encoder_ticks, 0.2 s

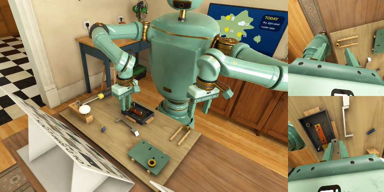R joints 109 12 -102 89 -112 96 -41, 491 -13 74, 0 0 -100, 100 -5 0, 21. L joints 101 67 -80 130 136 -120 -13, 382 275 127, 0 0 -100, 89 -45 0, 60. Torso joints 232. Base. Camera 938 426 551, -66 -50 -56, -62 78 4
3287,2188,893,3055,778,3144,1578,21,3198,2809,1133,3527,3601,683,1904,60,232,0,0,2048

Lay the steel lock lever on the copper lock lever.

3283,2159,905,3099,770,3139,1638,0,3198,2808,1133,3527,3601,683,1905,60,232,0,0,2048
